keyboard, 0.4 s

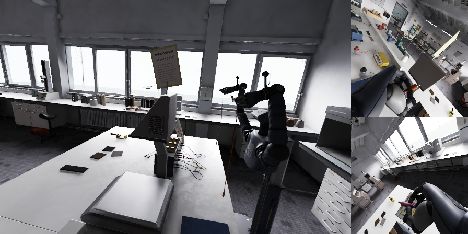R 475 89 1539, -89 38 -26, -24 10 96, 2, tips 18 34 106, 19 57 108, 7 44 64, -10 43 57, -22 41 52. L 323 90 809, -71 38 59, 60 -10 79, 2, tips 18 -34 107, 19 -56 108, 7 -45 63, -10 -43 56, -22 -42 51. Base. Camera 761, 2 25 97, 100 -7 0

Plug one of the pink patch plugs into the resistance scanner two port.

R> x2 L> a31 f19 s4 k2 e4 x2
